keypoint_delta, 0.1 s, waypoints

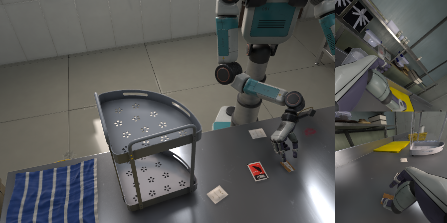R 445 948 679, 28 72 -64, -92 0 -40, 17, tips 15 23 122, 15 72 123, 6 36 87, -9 31 79, -18 32 70. L 581 485 663, -91 8 -41, -41 -6 91, 93, tips 15 10 122, 21 -103 119, 4 -105 123, -13 -106 119, -28 -101 98. Camera 1003, -2 71 70, 100 3 0

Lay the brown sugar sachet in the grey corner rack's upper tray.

R500502500504501502496501499t500500500i500500500m500499500r500499500l500500501 L498500498500501500500501499
